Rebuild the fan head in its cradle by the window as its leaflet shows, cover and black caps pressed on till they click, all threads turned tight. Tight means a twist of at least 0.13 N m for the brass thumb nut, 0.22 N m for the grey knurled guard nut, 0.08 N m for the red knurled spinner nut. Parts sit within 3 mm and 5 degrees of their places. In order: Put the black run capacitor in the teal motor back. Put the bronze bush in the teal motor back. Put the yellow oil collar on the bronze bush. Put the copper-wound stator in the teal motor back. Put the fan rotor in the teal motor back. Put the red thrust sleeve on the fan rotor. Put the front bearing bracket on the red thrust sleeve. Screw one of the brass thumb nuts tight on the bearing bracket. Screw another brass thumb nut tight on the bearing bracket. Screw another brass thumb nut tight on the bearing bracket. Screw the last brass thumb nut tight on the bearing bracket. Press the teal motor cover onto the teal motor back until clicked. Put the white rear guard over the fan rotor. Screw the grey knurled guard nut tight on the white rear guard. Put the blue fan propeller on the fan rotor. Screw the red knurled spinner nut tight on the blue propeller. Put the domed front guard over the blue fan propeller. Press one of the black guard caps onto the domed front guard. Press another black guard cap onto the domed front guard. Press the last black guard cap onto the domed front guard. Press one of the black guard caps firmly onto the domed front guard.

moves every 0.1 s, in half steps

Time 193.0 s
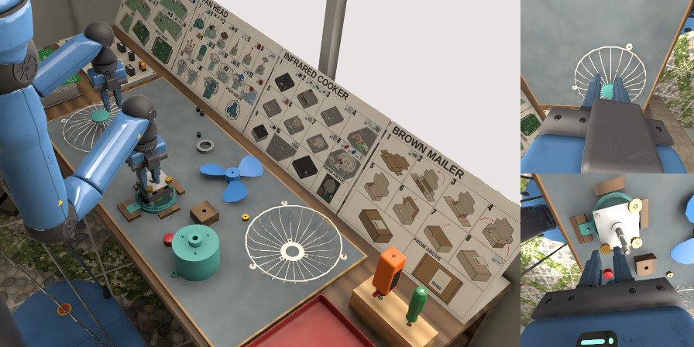C544 R435752499500600500579500561024e401708429 L398747570500600500414501448024e340708519

R553494496500446500500
R569506493499422498500
R576512493499412498500
R575514494500408500500
R572518494500408500500
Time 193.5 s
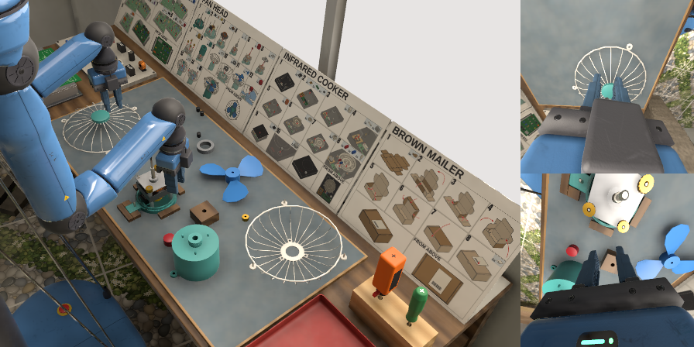C544 R454754498500600500520500598032e406708435 L398747570500600500414501448024e340708519

R572520494500408497500
R572520494500408497500
R569520493499410498500
R570518495499408498500
R570518495500408500500
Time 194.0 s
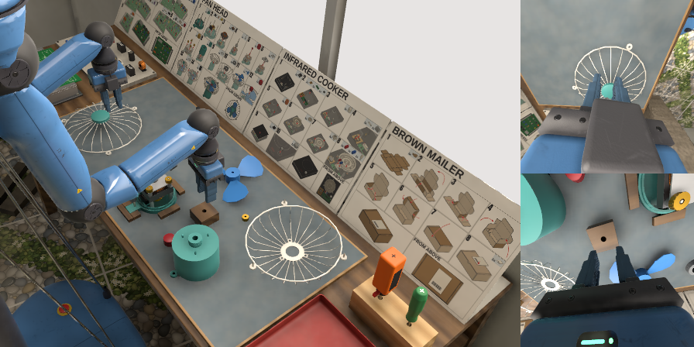C544 R473760496500600500438500578032e414706442 L398747570500600500414501448024e340708519

R572520494500410500500
R571520492500410497500
R569518493500410497500
R565518494499414498500
R549514497500434500500
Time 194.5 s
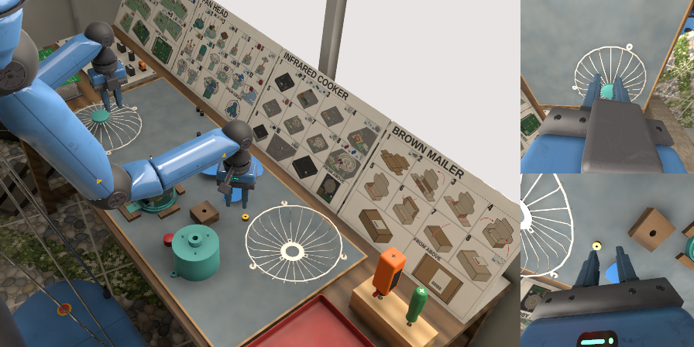C544 R493765494500600500400500505032e427702448 L398747570500600500414501448024e340708519

R532508498500458500500
R516502498499480498500
R503500498500494497500
hold
hold
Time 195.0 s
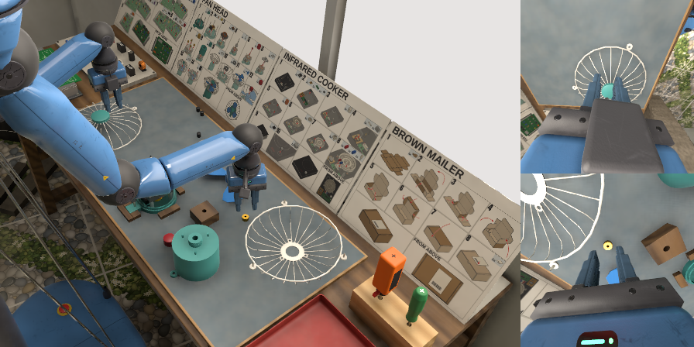C544 R497766493501600500401501485032e430701449 L398747570500600500414500448024e340708519

R497512500
R497526500498502501500
R497536500
R500538500
R499532498
